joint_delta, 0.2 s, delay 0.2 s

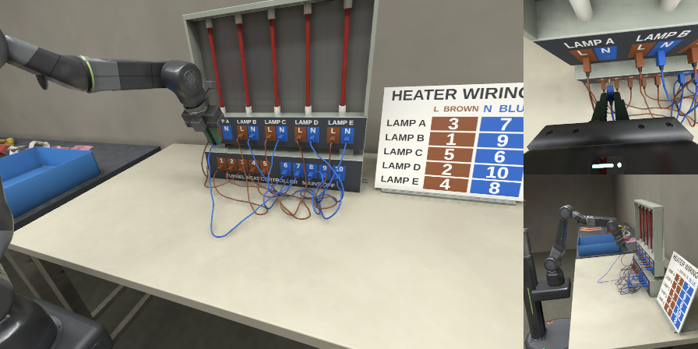R joints 16 30 67 8 59 -19, 639 -209 177, 43 0 -90, 0 -100 0, 12. Torso joints 322. Base. Camera -26 -640 430, 82 35 -45, 35 -93 -9

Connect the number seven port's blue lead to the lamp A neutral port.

R498508488500500502488 B500500500
